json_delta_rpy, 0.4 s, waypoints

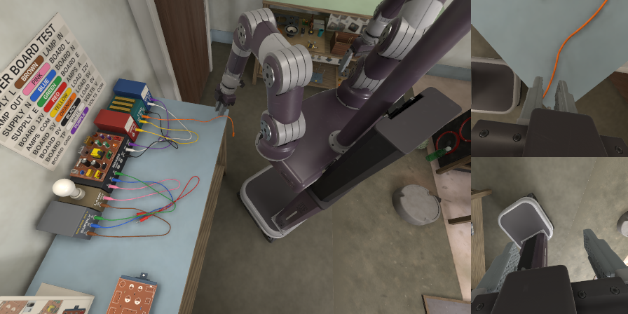R 189 -354 225, 0 0 -100, -35 -94 0, 94. L 406 195 60, 2 33 -94, 100 -7 -1, 21. Base. Camera -148 513 872, 35 -27 -90, -56 -83 4

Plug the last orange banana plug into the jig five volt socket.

{"right": {"position": {"x": -0.1, "y": 0.0, "z": 0.0}}, "left": {"position": {"x": 3.2, "y": -8.1, "z": -15.9}, "rotation": {"roll": -3.8, "pitch": 0.3, "yaw": -13.0}}, "base": {"forward": 0.1, "left": -0.1, "turn_left": 0.0}}
